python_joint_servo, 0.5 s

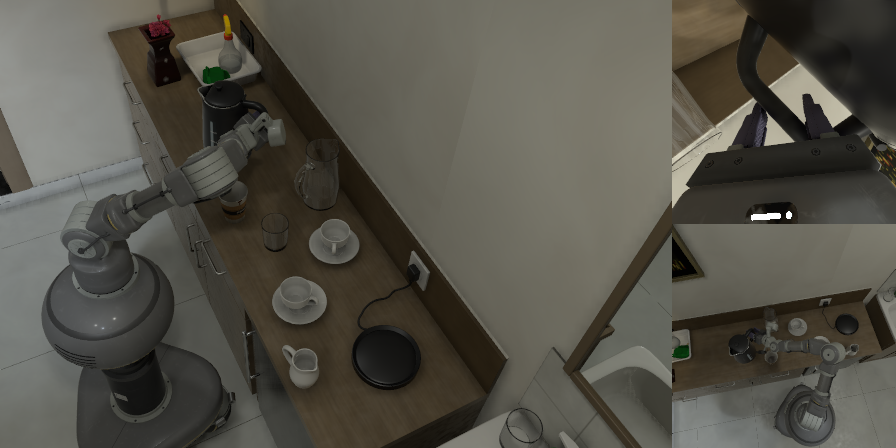R joints 79 52 65 119 -2 -26 -15, 605 -219 254, 93 -4 -35, 23 82 52, 51. Torso joints 78. Camera -773 -796 1530, 63 16 -76, 30 -95 6
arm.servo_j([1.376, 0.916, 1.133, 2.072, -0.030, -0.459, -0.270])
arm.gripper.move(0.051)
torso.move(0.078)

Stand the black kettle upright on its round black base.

arm.servo_j([1.811, 0.820, 1.264, 2.314, -0.045, -0.507, -0.193])
arm.gripper.move(0.045)
torso.move(0.080)
